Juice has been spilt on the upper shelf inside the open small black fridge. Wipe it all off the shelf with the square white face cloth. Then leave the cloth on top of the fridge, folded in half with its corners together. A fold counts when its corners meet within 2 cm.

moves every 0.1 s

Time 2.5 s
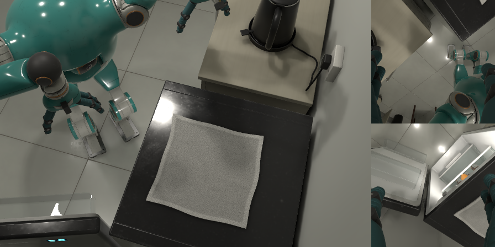C563 R422729371501600499588500548126t500425646i512574647m488574647e352698367 L511714442500600500412500452126t500575645i512426647m488426647e498692505

hold
hold
L501500501499499500500
L503500502
L504501503498498500500
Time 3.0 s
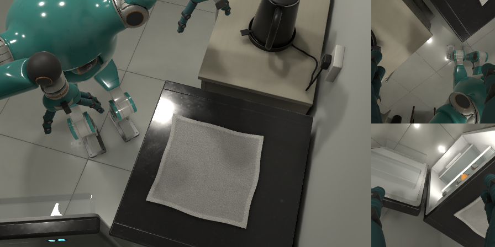C563 R422729371501600499588500548126t500425646i512574647m488574647e352698367 L512714442500600499413499451126t500575645i512426647m488426647e498693506

L506501503496497500500
L507501504495496500500
L508502505494495501500
L509503505494495501500
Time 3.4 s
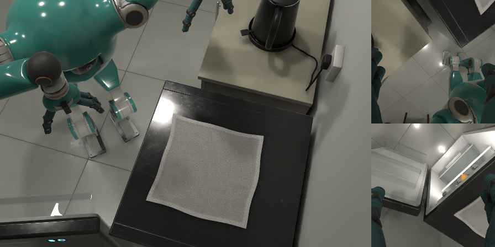C563 R422729371501600499588500548126t500425646i512574647m488574647e352698367 L515715444499600491416494445126t500575645i512426647m488426647e501696510

L510504504493494501500
L511505503492494501500
L511506501491494502500
L510507499491494503500e512518511
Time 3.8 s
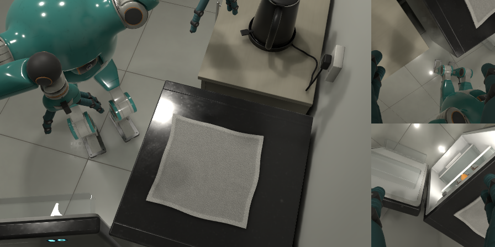C563 R422729371501600499588500548126t500425646i512574647m488574647e352698367 L519717444498598479422485439126t500575645i512426647m488426647e506703515

L509508497491494503500e513519509
L508507494490495503500
L506507490490496503500
L504507486490496503500e517525499
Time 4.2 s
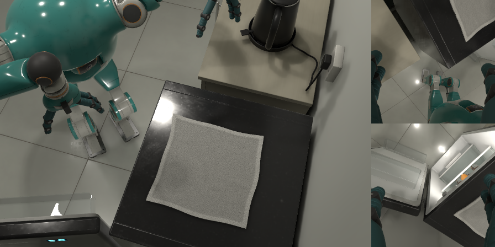C563 R422729371501600499588500548126t500425646i512574647m488574647e352698367 L522720441496593464428472437126t500575645i512426647m488426647e513712518

L500506482489496503500e519525494
L496504478489497503500e518524490
L492501475489499503500e517521485
L488499471490500503500e517520480
